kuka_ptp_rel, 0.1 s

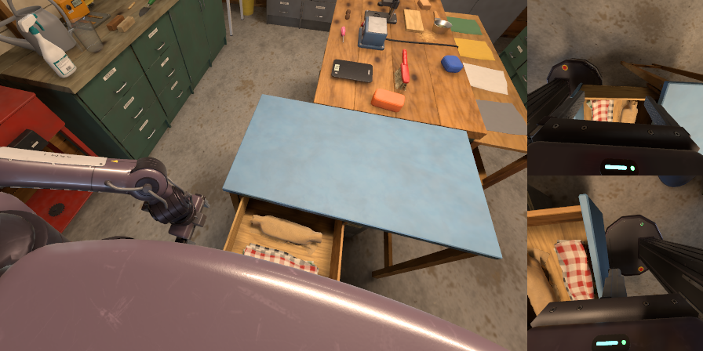R joints -13 41 -64 115 -12 -72 -8, 130 -90 852, 0 -1 -100, -100 0 0, 0. L joints 77 78 -121 133 -50 -36 43, 272 270 975, 13 0 -99, 99 1 13, 110. Torso joints 923. Base. Camera 118 20 1618, 50 14 -86, 27 -96 0

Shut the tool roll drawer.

R: PTP_REL {A1 0.02, A2 -0.11, A3 0.09, A4 -0.39, A5 -0.05, A6 0.28, A7 -0.07}
L: PTP_REL {A1 0.01, A2 0.93, A3 0.07, A4 -0.02, A5 0.30, A6 0.24, A7 -1.04}
